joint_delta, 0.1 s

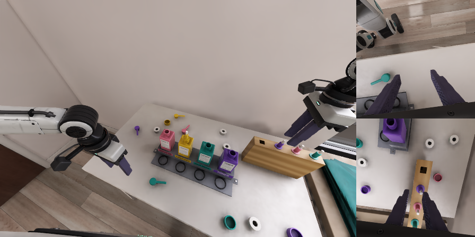R joints 111 68 -106 100 -81 91 -42, 444 -376 232, 0 1 -100, 96 -28 0, 32. L joints 109 63 -123 134 85 -72 53, 320 250 128, 0 0 -100, 28 96 0, 72. Torso joints 394. Base. Camera 151 8 586, 71 7 -70, 10 -100 0

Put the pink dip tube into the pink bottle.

R492540504462480511425500 B500500500
